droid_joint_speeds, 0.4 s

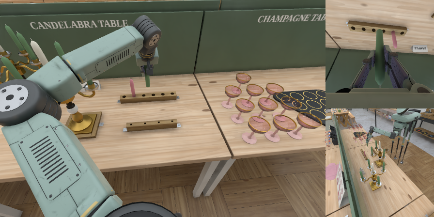R joints -32 105 79 97 101 81 122, 837 -183 995, 53 -9 -84, 16 99 0, 20. Torso joints 621. Base. Camera 232 -30 1353, 67 -26 -70, -36 -93 0

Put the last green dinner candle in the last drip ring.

[-0.61, 0.08, -0.37, 0.32, -0.23, 0.18, 0.09, 1.00, 0.000, 0.000, 0.000, 0.000]
